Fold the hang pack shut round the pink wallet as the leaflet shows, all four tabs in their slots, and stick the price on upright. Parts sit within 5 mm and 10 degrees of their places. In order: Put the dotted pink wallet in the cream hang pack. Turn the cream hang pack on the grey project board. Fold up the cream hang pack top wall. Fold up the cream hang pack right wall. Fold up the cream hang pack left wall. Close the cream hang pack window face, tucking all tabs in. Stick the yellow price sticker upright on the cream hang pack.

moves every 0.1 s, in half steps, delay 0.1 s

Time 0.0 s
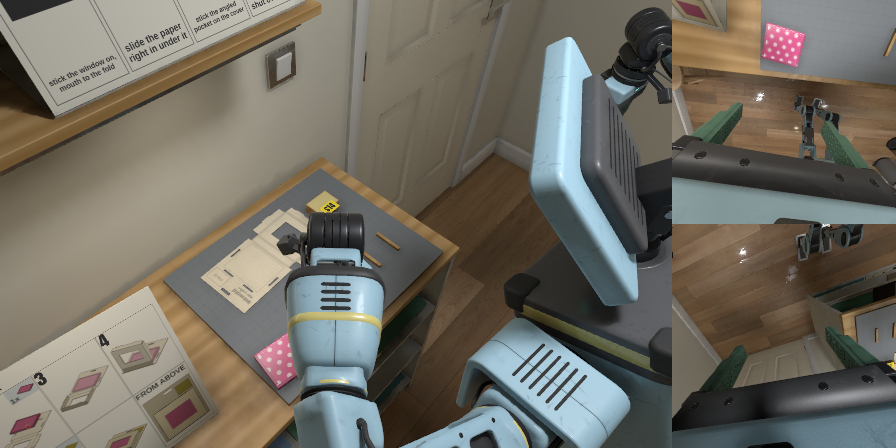C550 R641669461500600500424500435110e714636454 L502683352500600500575500566110e509635275

hold
B501502502
B504507506
B507514511
B510520516
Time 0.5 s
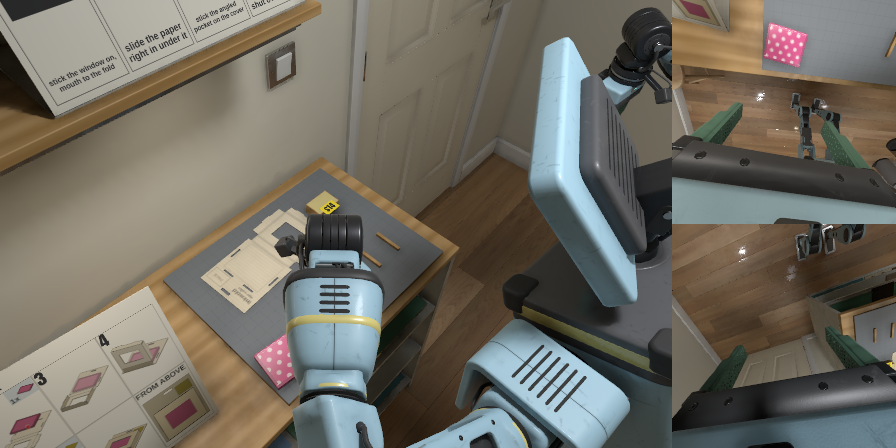C550 R639669461500600500425500434110e712636454 L500682350499600500575501567110e508635274

B513526521
B516531525
B517534528
B517535529
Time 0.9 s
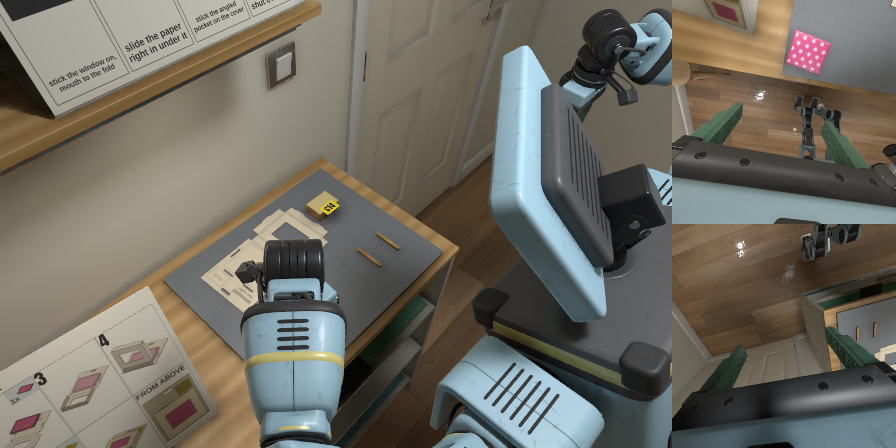C550 R618669458500600500429500429110e694636456 L487683338499600500570501571110e501635264

B517534528
B517533527
B515530525
B513526522
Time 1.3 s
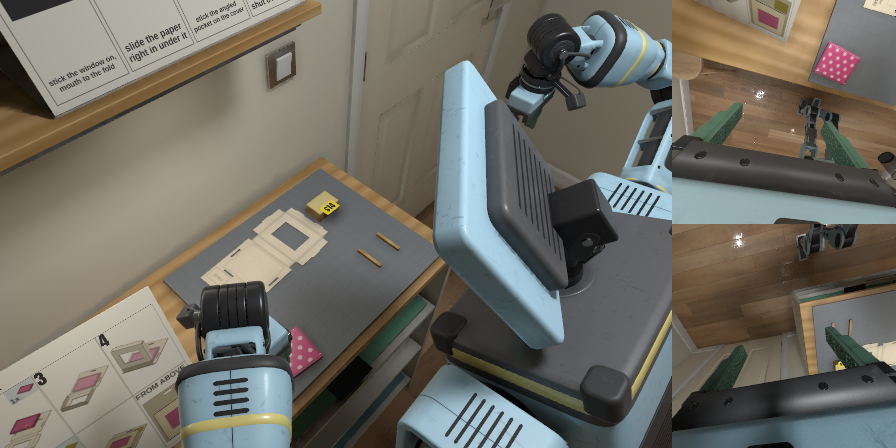C550 R592669452500600500435500424110e669636457 L472683322500600500564500577110e492635250

B510520517
B507514512
B504507506
hold
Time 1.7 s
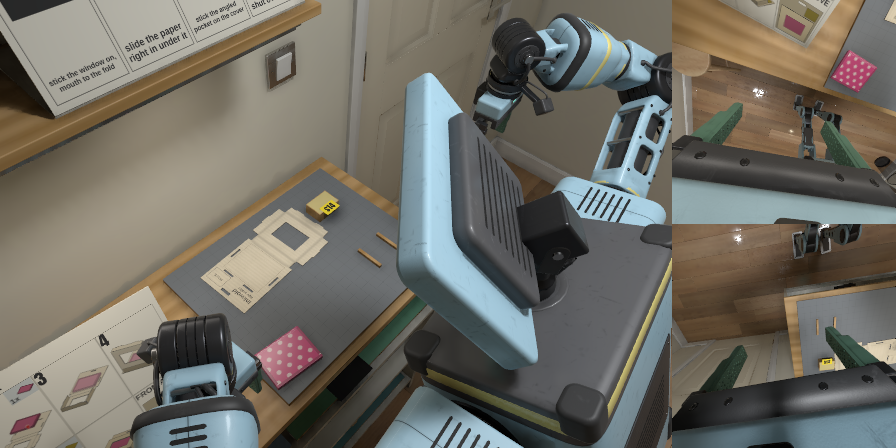C550 R578669448500600500439500421110e651636456 L464683312500600500560500580110e487635239

hold
hold
hold
hold
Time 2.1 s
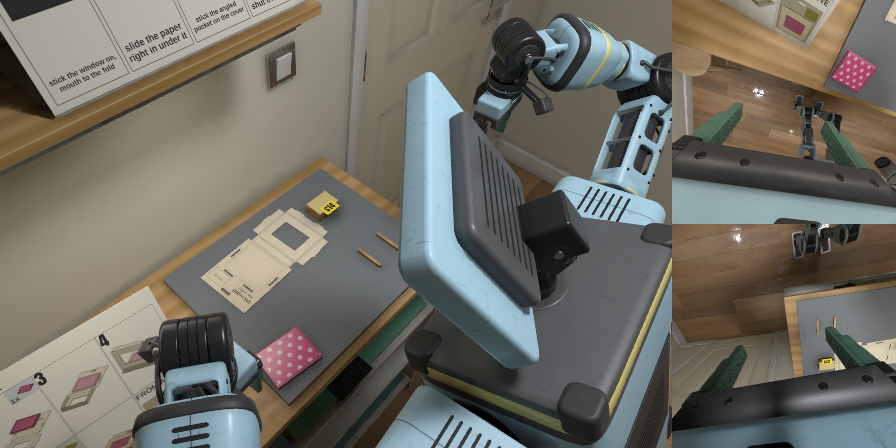C550 R579669448500600500439500421110e652636456 L465683313500600500560501580110e487635239

hold
L499500498500498500500
L498502497502494499500
L495504491502490499500
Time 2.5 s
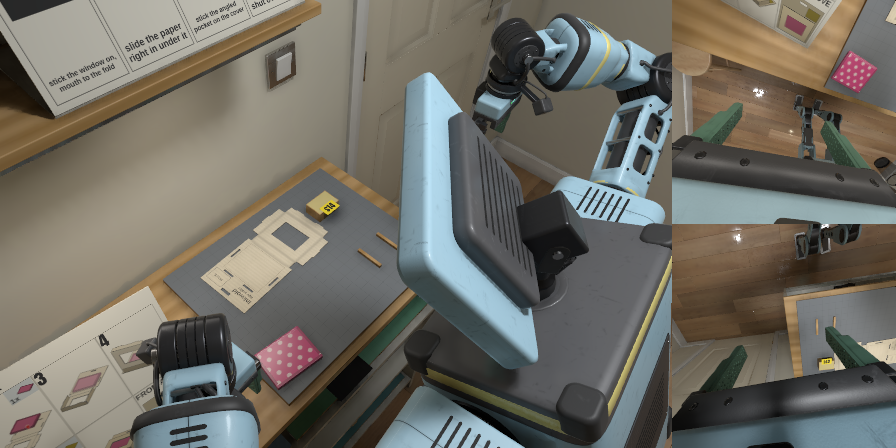C550 R579669448500600500439500421110e652636456 L464683312500600500558500581110e487636239

L494508485502484499500
L491510480503480498500e507520480
L490514478505476497500e508526474
L489518477507470496500e505534474
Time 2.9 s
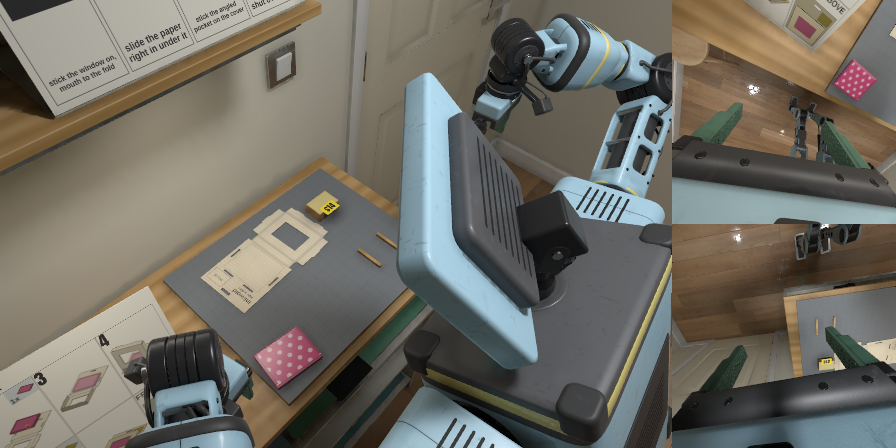C550 R579669448500600500439500421110e652636456 L463685309501600502549498587110e488639236

L489522477507466496500e506540471
L490526478508466493500e504546475
L492532482507464491500e500552477
L495536487507462489500e496558481
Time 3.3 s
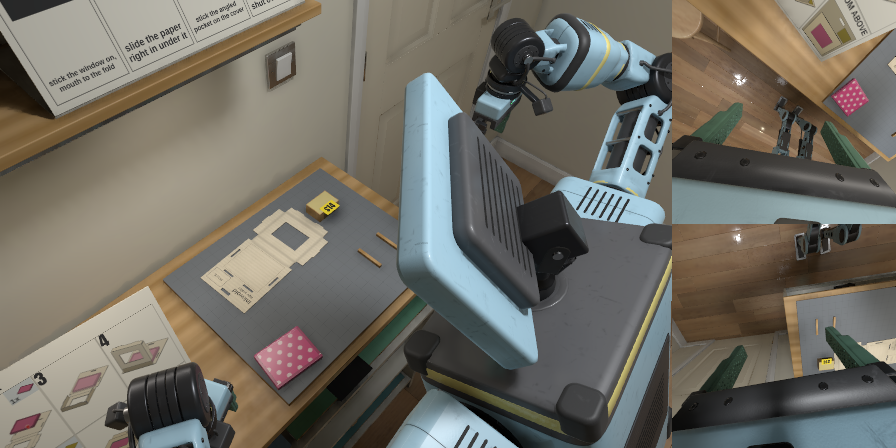C550 R579669448500600500439500421110e652636456 L461690304504600509525491596110e489647230

L496542493507462489500
L498544501506462487500
L499546510505462485500e486564499
L502546520504466484500e480570505
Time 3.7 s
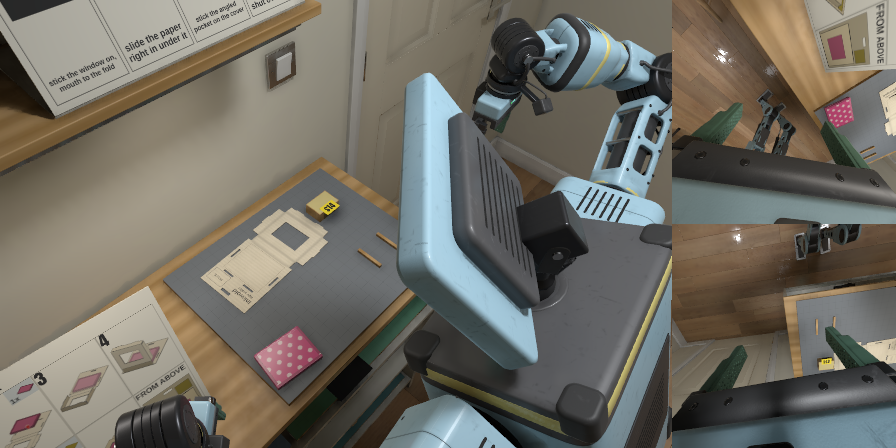C550 R579669448500600500439500421110e652636456 L460700304510598517492484598110e487664227

L507548531503468485500e474572515
L510546541501470486500e469566525
L514542547498474485500e466560534
L515536556497476488500e463554543
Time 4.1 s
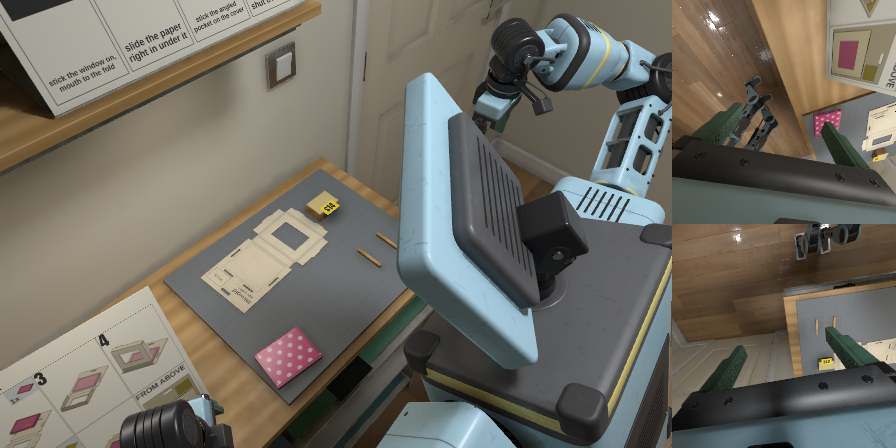C550 R579669448500600500439500421110e652636456 L462710312518596521468486594110e481678232

L518532562494478490500e461546548
L521528564493480492500e461538556
L523522567493482495500e459524561
L524518565491486496500e460516563
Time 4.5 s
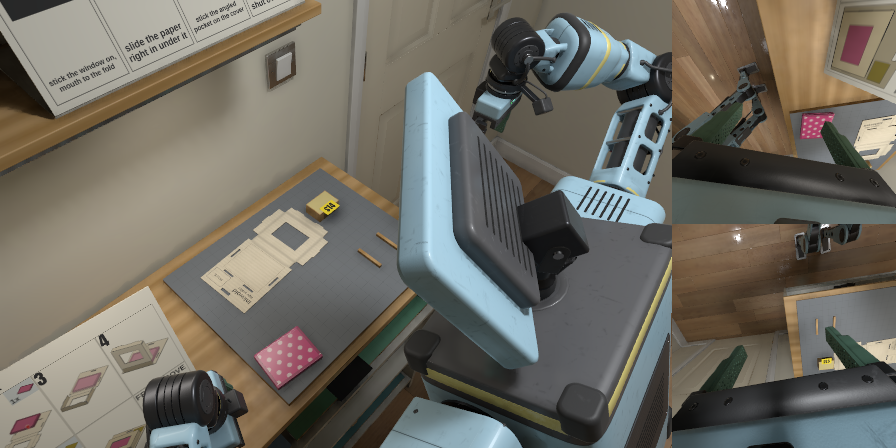C550 R579669448500600500439500421110e652636456 L465716324520596519455492589110e474685241

L522510561488488500500e462510566
L523508559489488504500e465502567
L522508554488488507500e468494565
L521506548489488509500e473488560
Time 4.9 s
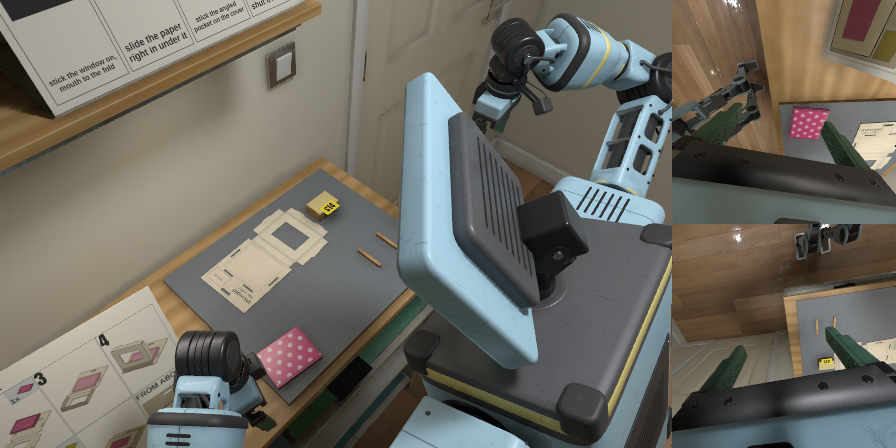C550 R579669448500600500439500421110e652636456 L470718337518598513447499585110e466688255

L518502543489490509500e476482558
L517500537490492511500e480480553
L514498531491492512500e484478549
L511500526493492511500e488478542
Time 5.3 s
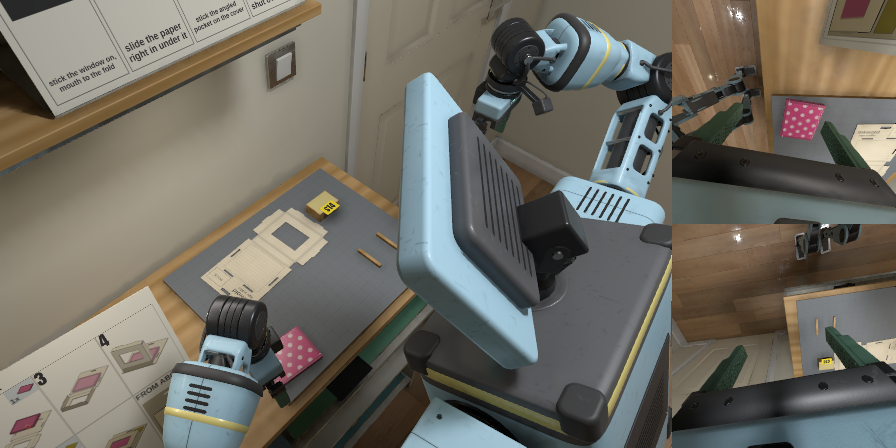C550 R579669448500600500439500421110e652636456 L474719346510599505441501580110e460684268

L508500521494494510500e491480536
L505498516494494510500e492482526
L504498511495496507500e494484522
L502500508498498504500e497490515
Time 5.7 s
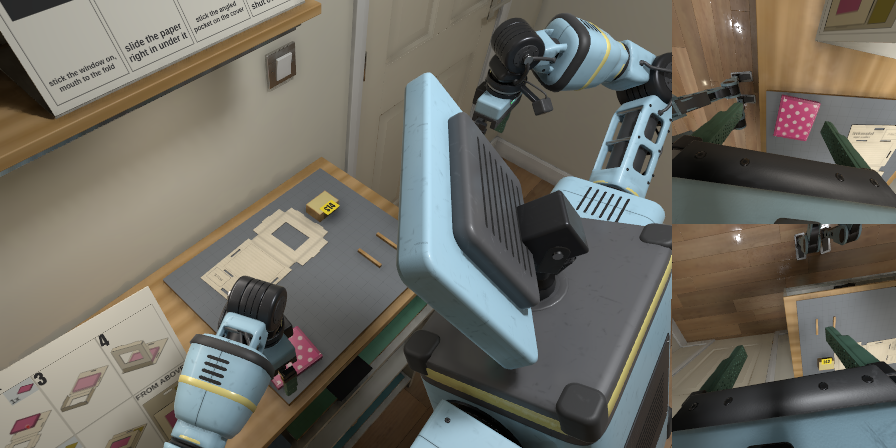C550 R579669448500600500439500421110e652636456 L475718350501600500436501577110e458679277

L501500506499498503500
hold
hold
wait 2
R501500502500504500500
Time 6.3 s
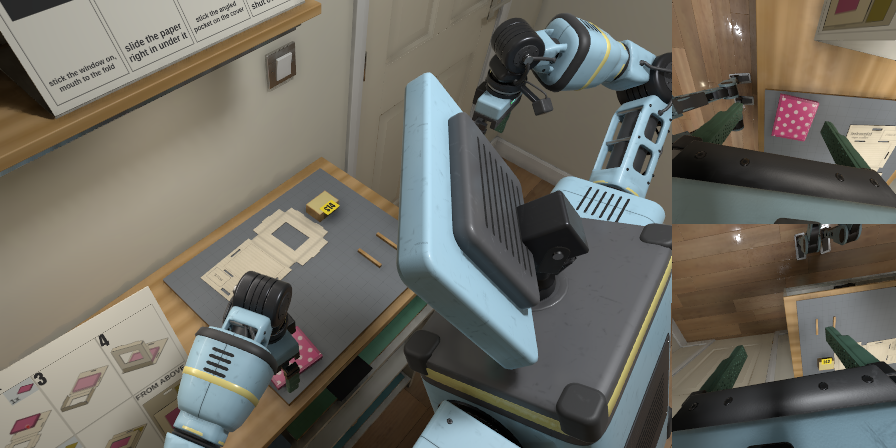C550 R579669448500600500439500421110e652636456 L476718351500600500436500577110e458679278

R502502508499508503500
R503504512500512504500
R503504517501518506500
R503506521501524509500
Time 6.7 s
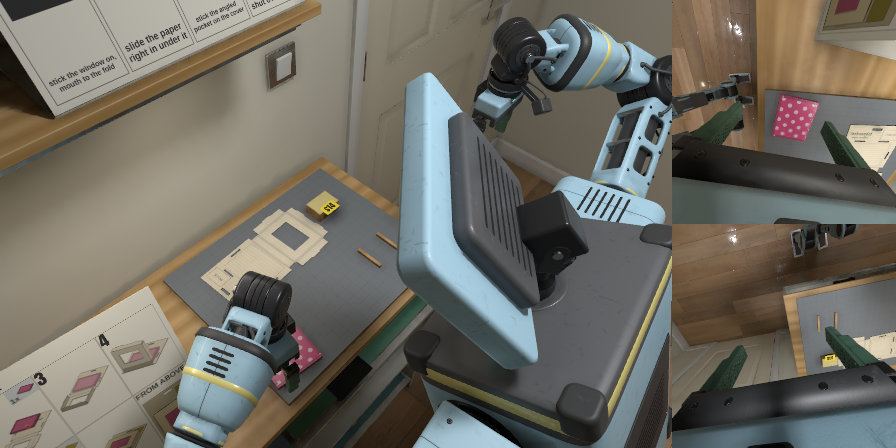C550 R579670450497600501432498427110e653638457 L476718351500600500436500577110e458679278

R505508527502530511500e521522500
R507512531500536512500e524526497
R506514534498540513500e526534501
R506516538496544514500e524542505
